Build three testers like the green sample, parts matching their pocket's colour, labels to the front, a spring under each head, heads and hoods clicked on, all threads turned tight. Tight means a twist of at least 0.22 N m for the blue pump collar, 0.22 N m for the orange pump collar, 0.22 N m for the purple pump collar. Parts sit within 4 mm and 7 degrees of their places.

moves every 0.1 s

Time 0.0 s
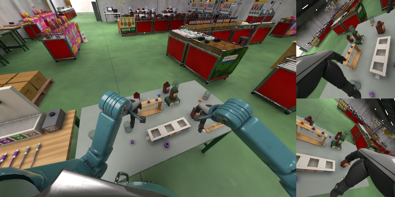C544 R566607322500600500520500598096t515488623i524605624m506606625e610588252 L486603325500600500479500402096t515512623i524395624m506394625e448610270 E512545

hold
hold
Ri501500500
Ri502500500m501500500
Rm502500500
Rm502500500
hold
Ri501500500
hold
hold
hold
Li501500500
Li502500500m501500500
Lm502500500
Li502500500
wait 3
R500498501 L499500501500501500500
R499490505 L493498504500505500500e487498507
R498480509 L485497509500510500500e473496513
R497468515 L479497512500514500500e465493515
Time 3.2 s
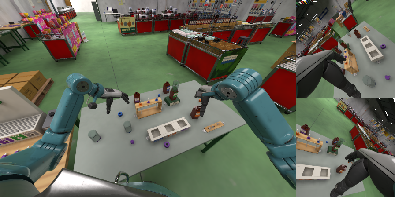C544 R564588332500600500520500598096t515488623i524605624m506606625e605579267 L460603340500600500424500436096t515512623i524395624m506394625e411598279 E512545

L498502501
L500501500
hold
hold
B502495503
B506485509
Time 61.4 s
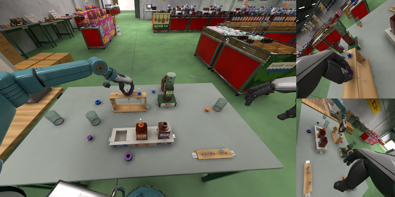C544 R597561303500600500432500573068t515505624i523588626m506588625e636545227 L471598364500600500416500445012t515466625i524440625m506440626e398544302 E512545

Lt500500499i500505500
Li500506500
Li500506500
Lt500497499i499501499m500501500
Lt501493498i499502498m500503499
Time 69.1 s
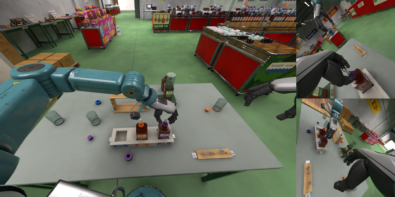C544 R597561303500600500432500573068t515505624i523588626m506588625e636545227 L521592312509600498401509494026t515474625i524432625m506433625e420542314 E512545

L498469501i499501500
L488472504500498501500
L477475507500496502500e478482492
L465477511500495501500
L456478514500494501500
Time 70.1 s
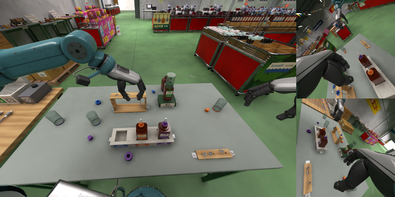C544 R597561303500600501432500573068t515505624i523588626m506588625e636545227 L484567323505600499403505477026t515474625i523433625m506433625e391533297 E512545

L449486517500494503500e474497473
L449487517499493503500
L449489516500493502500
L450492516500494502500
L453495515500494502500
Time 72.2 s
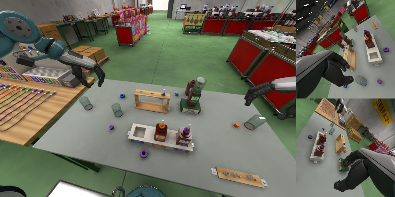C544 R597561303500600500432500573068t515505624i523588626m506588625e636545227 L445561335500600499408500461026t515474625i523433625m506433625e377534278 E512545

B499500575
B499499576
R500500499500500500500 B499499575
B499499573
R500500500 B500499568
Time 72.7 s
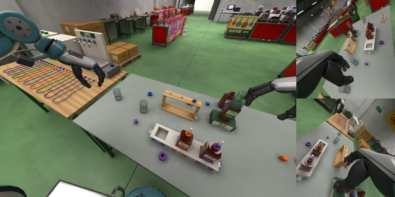C544 R597561303500600500432500573068t515505624i523588626m506588625e636545227 L445561335500600499408500461026t515474625i523433625m506433625e377534278 E512545

B500499562
B499499554
B499499546
B500500536
B500500525
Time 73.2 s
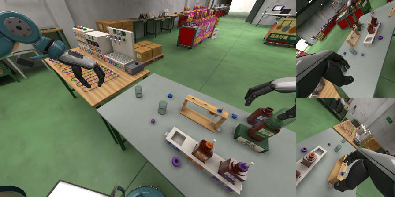C544 R597561303500600500432500573068t515505624i523588626m506588625e636545227 L445561335500600499408500461026t515474625i523433625m506433625e377534278 E512545

B500500514
hold
hold
hold
hold
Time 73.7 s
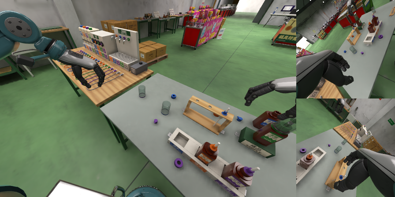C544 R597561303500600500432500573068t515505624i523588626m506588625e636545227 L445561335500600499408500461026t515474625i523433625m506433625e377534278 E512545

hold
B499497500
B493488499
B486476499
B482470499
B484473499
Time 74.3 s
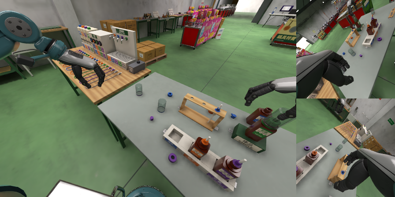C544 R597561303500600500432500573068t515505624i523588626m506588625e635545227 L445561335500600499408500461026t515474625i523433625m506433625e377534278 E512545

B491485499
hold
hold
hold
hold
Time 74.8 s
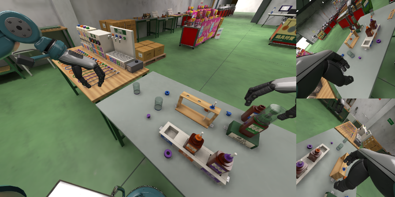C544 R597561303500600500432500573068t515505624i523588626m506588625e636545227 L445561335500600499408500461026t515474625i523433625m506433625e377534278 E512545

hold
hold
hold
hold
R510497506500505500500t500499500i500501500m500501500
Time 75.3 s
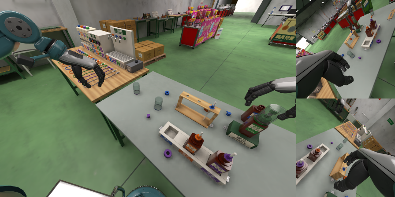C544 R597561303500600500432500573068t515505624i523588626m506588625e636545227 L445561335500600499408500461026t515474625i523433625m506433625e377534278 E512545

R521494512500510500500t500496500i500504500m500504500
R530492518500514500500
R536492522500517500500m500503500
R539493524500519500500
R540495524500519500500
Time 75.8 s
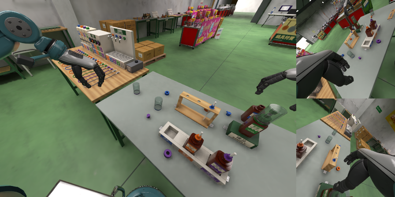C544 R613557313499600500454500589075t515502624i523592626m506592625e635545232 L445561335500600499408500461026t515474625i523433625m506433625e377534278 E512545

R541497524500519499500
R541500524501520499500
R540503524501520499500
R539506524500519499500
R539510524500519499500
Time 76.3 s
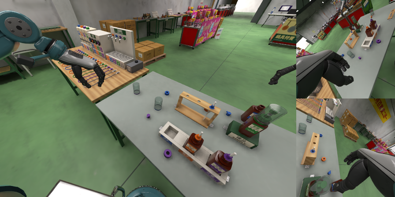C544 R635558326499600499488500599075t515502624i523592626m506592625e633544241 L445561335500600499408500461026t515474625i523433625m506433625e377534278 E512545

R538515523501519499500
R535521521501519499500
R532527519501519499500
R528533517500519499500
R523539514500519499500
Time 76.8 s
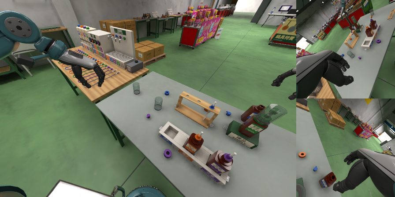C544 R653570336499600499523501597075t515502624i523592626m506592625e629547249 L445561335500600499408500461026t515474625i523433625m506433625e377534278 E512545

R516543510501519499500e498513502
R511543507501519499500e499512499
R506536504501515500500e498513499
R502528502500511500500e498511499
R500515500500506499500
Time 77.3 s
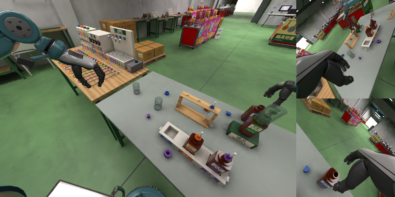C544 R658590340499600500551500586075t515502624i523592626m506592625e628553249 L445561335500600499408500461026t515474625i523433625m506433625e377534278 E512545

R500505500
R500500500500500500500
hold
R500500500
R500505500
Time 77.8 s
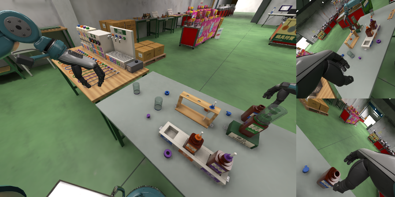C544 R658591340500600500552500585075t515502624i523592626m506592625e628553249 L445561335500600499408500461026t515474625i523433625m506433625e377534278 E512545

R499511500
R499518500500499500500
R499523500
R499527500
R500528500
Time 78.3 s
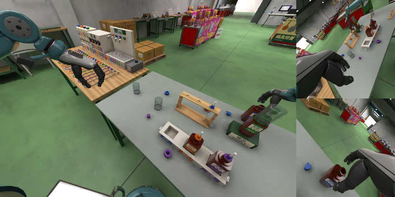C544 R657601340500600500551500586075t515502624i523592626m506592625e627557249 L445561335500600499408500461026t515474625i523433625m506433625e377534278 E512545

R501525500
R500520500
R500514500
R500508500
hold
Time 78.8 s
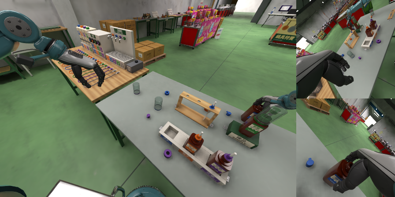C544 R658611340500600500552500586075t515502624i523592626m506592625e626561249 L445561335500600499408500461026t515474625i523433625m506433625e377534278 E512545

hold
R500500500t500503500i500498500m500497500
Rt500505500i500496500m500495500
Rt500505500m500495500
Rt500505500i500496500m500495500
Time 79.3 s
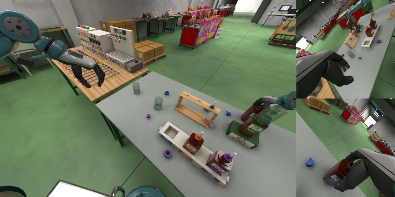C544 R658611340500600500552500586067t515506624i523588626m506587625e626561249 L445561335500600499408500461026t515474625i523433625m506433625e377534278 E512545

Rt500505500i500496500m500495500
Rt500505500i500496500m500495500
Rt500505500i500496500m500495500
Rt500504500i500496500m500495500
Rt500504500i500496500m500495500
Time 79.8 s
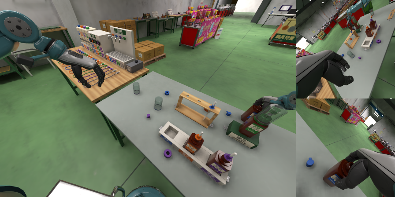C544 R658611340500600500552500586055t516512624i523582626m506581626e626561249 L445561335500600499408500461026t515474625i523433625m506433625e377534278 E512545

Rt500499500i500495500m500500499
Ri500495500m500501500
Rt500501500i501500500m500499500
Rt500513499i500496499m500493499
Rt501525496i499491498m500488497
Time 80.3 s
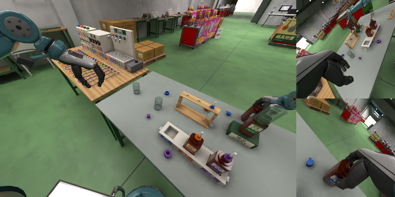C544 R658611340500600500552500586052t515512624i524579625m506579625e626561249 L445561335500600499408500461026t515474625i523433625m506433625e377534278 E512545

R500499500t502531494i499486498m500485496
R500494500t502529494
R500488500t502530493i499485498m499484496
R500482500
R500480500
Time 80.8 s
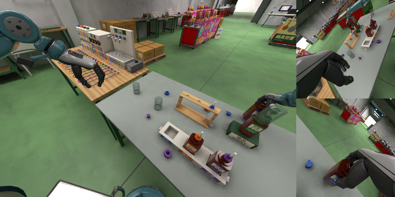C544 R658605340500600500552500586050t515514624i524579625m506579625e627560249 L445561335500600499408500461026t515474625i523433625m506433625e377534278 E512545

R500486500
hold
hold
hold
R499488500
R497474501
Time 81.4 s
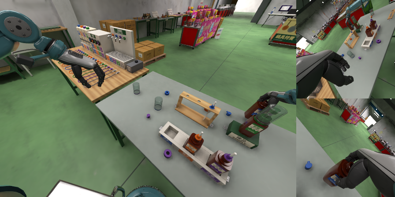C544 R657601340500600500552500586050t515514624i524579625m506579625e627558248 L445561335500600499408500461026t515474625i523433625m506433625e377534278 E512545

R491461504500501500500
R484454506500502500500
R475453507
R468456507500501500500e498483510
R461462507500502501500
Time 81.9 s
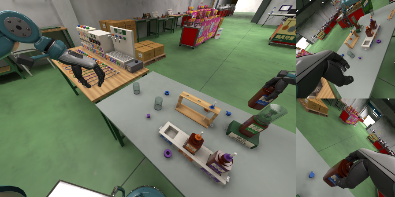C544 R647579343500600500554500584050t515514624i524579625m506579625e627550252 L445561335500600499408500461026t515474625i523433625m506433625e377534278 E512545

R456467506
R452473504499502500500
R450476502
R448482499500501500500
R446486496500501500500
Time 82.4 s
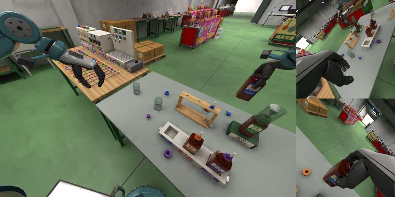C544 R621564344500600500556500583050t515514624i524579625m506579625e623547259 L445561335500600499408500461026t515474625i523433625m506433625e377534278 E512545

R445490494500502501500e491496514
R446492492
R446495490499501500500
R445498488499502500500e488492515
R446502486e491483512
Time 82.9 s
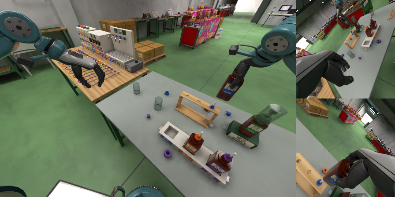C544 R591561339500600500559499581050t515514624i524579625m506579625e617545267 L445561335500600499408500461026t515474625i523433625m506433625e377534278 E512545

R447505484500501501500e491480511
R448508483500502501500t503530493m500484496e488480513
R448510482e484478515
R449513481e482478515
R451516480499502501500e478477516
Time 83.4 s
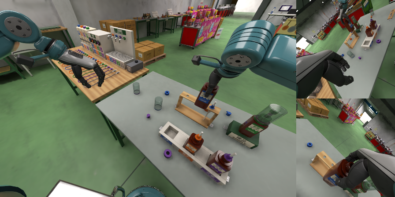C544 R563565329500600501561499579050t516514624i524579625m507579625e610533274 L445561335500600499408500461026t515474625i523433625m506433625e377534278 E512545

R453520479e474479517
R455524478500502500500e472482517
R459529479e469482516
R463534480500502501500e467484515
R470540483e469489513
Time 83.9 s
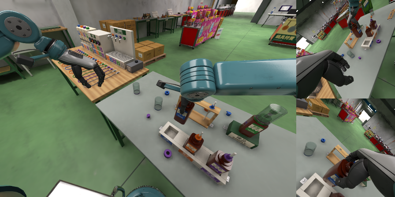C544 R540580318500600501564499577050t516514624i524579625m507579625e594523283 L445561335500600499408500461026t515474625i523433625m506433625e377534278 E512545

R478542486500501501500e473503512
R487536492500501500500
R494528496
R498515499
R500504500500500501500
